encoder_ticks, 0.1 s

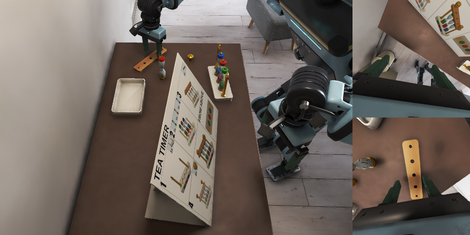R joints 131 41 -100 71 -83 81 -7, 647 -310 45, 5 5 -100, 59 -80 -1, 58. L joints 156 59 -102 102 109 -101 43, 494 337 207, 0 0 -100, 0 -100 0, 110. Torso joints 277. Base. Camera 847 589 809, -19 -56 -80, -94 33 -1
3537,2512,907,2861,1106,2973,1973,58,3827,2720,883,3212,3284,900,2542,110,277,0,0,2048

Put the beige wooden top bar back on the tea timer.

3534,2468,896,2789,1106,3005,1997,58,3827,2720,883,3213,3285,900,2542,110,277,0,0,2048
